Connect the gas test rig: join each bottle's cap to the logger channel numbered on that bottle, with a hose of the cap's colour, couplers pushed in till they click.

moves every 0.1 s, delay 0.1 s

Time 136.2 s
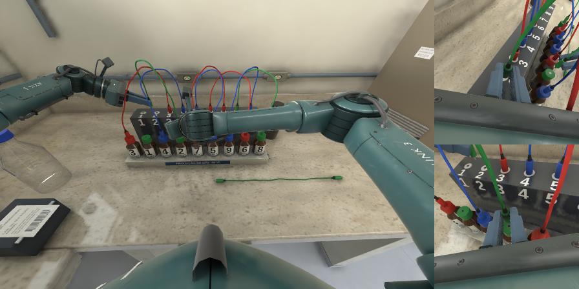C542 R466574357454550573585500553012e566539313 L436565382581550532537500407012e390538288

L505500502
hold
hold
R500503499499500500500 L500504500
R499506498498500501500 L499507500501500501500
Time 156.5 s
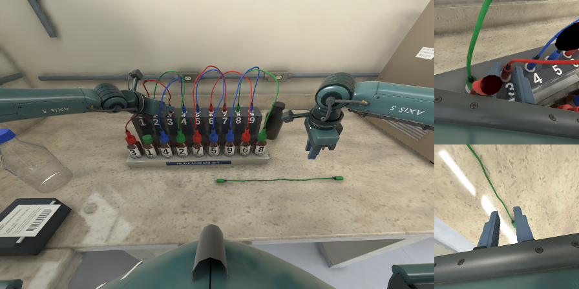C542 R576586333520597510518486597023e621529278 L452572384543551575586501450023e387524283

L498497496
L496494491
L492491486
L489490481
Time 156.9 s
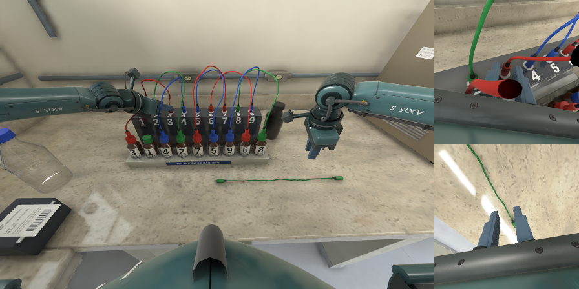C542 R576586333520597510518486597023e621529278 L451570381542551575586501450023e386524281

L486493475
L483497470
L480500465
L478501463e478508461
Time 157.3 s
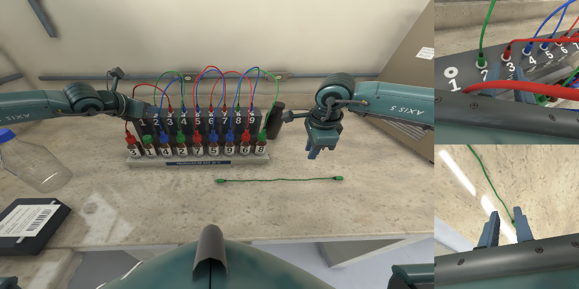C542 R576586333520597510518486597023e621529278 L444567370542551575587502450023e378525271

L478501462
L479502462
L478503462
L477503464
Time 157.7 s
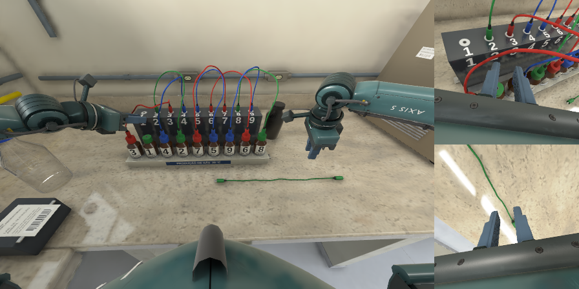C542 R576586333520597510518486597023e621529278 L435567354542551575587501450023e369530254

L476504469500500500500
L473507474
L469511482500500499500
L467514488
